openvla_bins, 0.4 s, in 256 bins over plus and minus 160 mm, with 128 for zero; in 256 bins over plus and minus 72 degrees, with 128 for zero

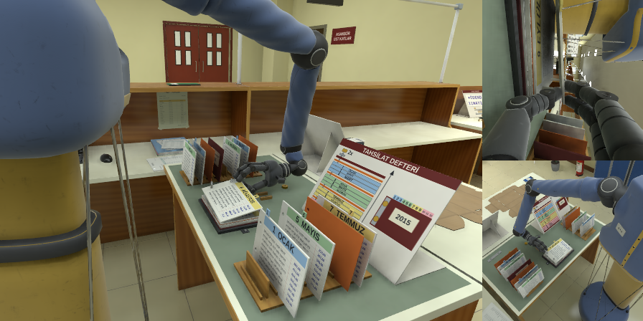R -3 77 1159, -92 19 -35, -5 -93 -37, 0, tips 0 -11 176, 15 11 178, -15 13 179. Base. Camera 1333, 3 -94 -33

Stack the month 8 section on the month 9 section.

134 142 118 137 135 108 30 128 119 128 128 135 128 128 136 128 128 128 128
